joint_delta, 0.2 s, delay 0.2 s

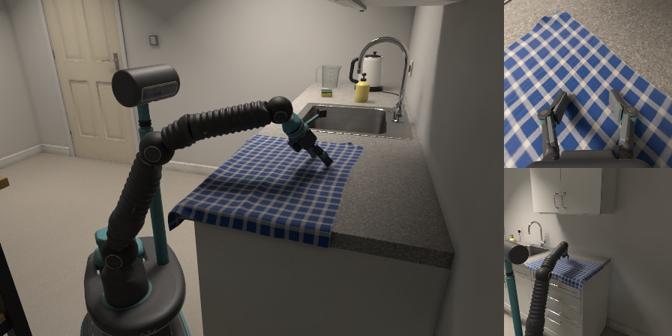R joints -63 19 59 18 63 153, 315 637 926, 3 67 -74, 100 -5 0, 70. Torso joints 139. Camera 1159 -19 1333, -83 40 -39, 44 90 -1

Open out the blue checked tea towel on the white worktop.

R477568423505458516499
